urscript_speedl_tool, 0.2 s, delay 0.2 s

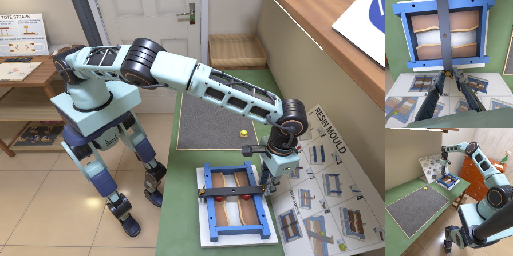R 208 601 350, 1 100 -1, -22 1 97, 28. Base. Camera 709, -3 70 72, 100 4 0

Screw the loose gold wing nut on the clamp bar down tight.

speedl(in_tool([0.000, 0.000, 0.000, 0.00, 0.00, 0.00]), a=5)
rq_move(238)
set_base([0.000, 0.000, 0.00])
